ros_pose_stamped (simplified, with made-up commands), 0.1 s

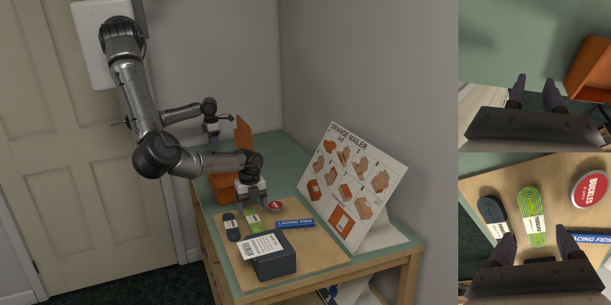R 351 -371 79, 0 0 -100, 100 0 0, 71. L 330 148 124, 0 0 -100, 2 -100 0, 32. Base. Camera 106 -1311 727, 18 89 -41, 97 -24 -10
right_pose: {position: {x: 0.3506, y: -0.3711, z: 0.0788}, orientation: {x: -0.709, y: -0.706, z: 0.000, w: 0.003}}
right_gripper: {position: 0.0711}
left_pose: {position: {x: 0.3299, y: 0.1477, z: 0.1238}, orientation: {x: -1.000, y: -0.010, z: 0.000, w: 0.001}}
left_gripper: {position: 0.0324}
base: {forward: 0.0000, left: 0.0000, turn_left: 0.000}

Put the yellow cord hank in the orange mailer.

right_pose: {position: {x: 0.3498, y: -0.3705, z: 0.0648}, orientation: {x: -0.710, y: -0.705, z: 0.000, w: 0.003}}
left_pose: {position: {x: 0.3296, y: 0.1477, z: 0.1236}, orientation: {x: -1.000, y: -0.010, z: 0.000, w: 0.001}}
base: {forward: 0.0001, left: 0.0000, turn_left: 0.000}
